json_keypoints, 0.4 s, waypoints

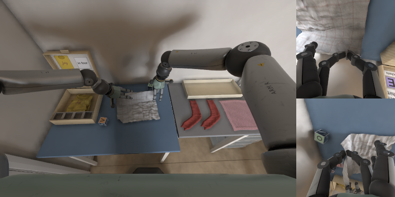R 668 -46 948, 20 18 -96, -95 -20 -23, 0, tips 0 -7 145, 23 79 145, 0 6 148, -23 78 145. L 619 196 948, 47 -16 -87, 3 99 -16, 0, tips 0 12 144, 23 -78 145, 0 -6 145, -23 -89 140. Base. Head 0 52. Camera 132 1 1546, 61 0 -79, 0 -100 0
{"right": {"points": [644.5, -67.1, 1064.0, 678.0, -43.9, 950.7, 658.9, -47.8, 946.0], "thumb": [0.0, -7.5, 145.2], "index": [23.0, 78.6, 145.1], "middle": [0.0, 6.3, 148.2], "ring": [-23.0, 77.9, 145.1]}, "left": {"points": [562.2, 215.0, 1052.5, 619.0, 205.9, 946.6, 618.3, 186.2, 949.8], "thumb": [0.0, 11.8, 143.7], "index": [23.0, -77.5, 145.3], "middle": [0.0, -5.9, 144.7], "ring": [-23.0, -88.8, 140.2]}, "base": [0.0, 0.0, 0.000], "head": [0.000, 0.909]}

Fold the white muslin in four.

{"right": {"points": [609.5, -72.9, 1059.9, 639.2, -50.4, 945.4, 620.0, -54.0, 941.4], "thumb": [0.0, 5.8, 139.0], "index": [23.0, 79.1, 144.9], "middle": [0.0, -15.8, 136.9], "ring": [-23.0, 77.7, 145.2]}, "left": {"points": [522.9, 210.7, 1043.4, 585.2, 201.2, 940.8, 583.9, 181.4, 943.8], "thumb": [0.0, 3.2, 140.2], "middle": [0.0, 6.5, 138.3], "ring": [-23.0, -89.0, 140.4]}, "head": [0.000, 0.910]}
